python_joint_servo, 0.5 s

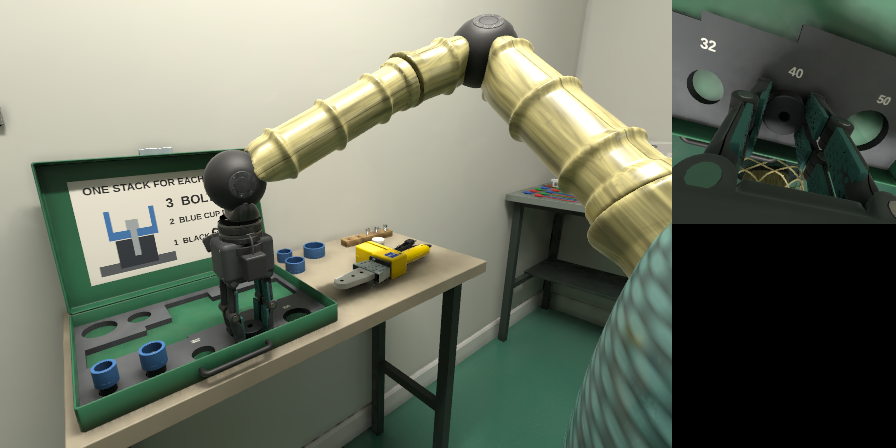R joints 134 33 50 118 -61 -64 81, 621 -89 834, 1 0 -100, -25 -97 0, 35. Torso joints 407. Base. Camera 202 214 1142, 59 -76 -28, -79 -61 -2
arm.servo_j([2.347, 0.572, 0.875, 2.066, -1.071, -1.124, 1.406])
arm.gripper.move(0.035)
torso.move(0.407)
base.move(0.000, 0.000, 0.000)

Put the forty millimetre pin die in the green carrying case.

arm.gripper.move(0.045)
